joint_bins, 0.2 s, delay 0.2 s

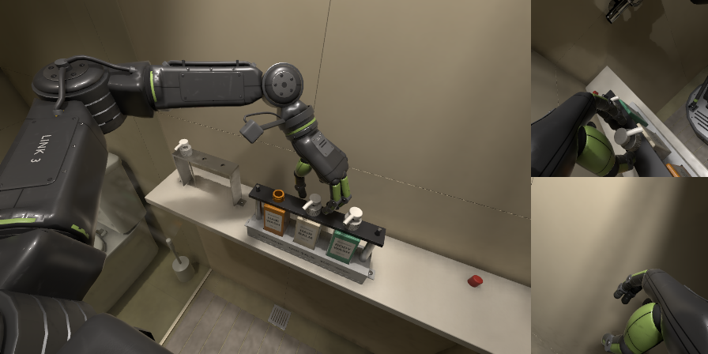R joints 147 17 -66 41 81 -107 19, 436 -166 691, 26 5 -96, 95 16 26, 52, tips 15 13 124, 24 81 126, 6 80 125, -10 40 66, -21 39 59. L joints 105 41 -100 101 129 -62 -51, 420 74 179, 0 0 -100, 21 98 0, 41, tips 16 -19 124, 24 -74 125, 6 -75 125, -10 -40 66, -21 -39 59. Torso joints 439. Base. Head 25 44. Camera 98 35 536, 66 30 -69, 42 -91 0

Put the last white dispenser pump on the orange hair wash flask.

128 127 128 126 128 128 127 139 128 128 128 128 128 128 128 128 128 128 128 128 128 128 128 136 149 125 129 129 121 130 109 128 128 128 128 128 128 128 128 128 128 128 128 128 128 128 127 128 128 128 128 128
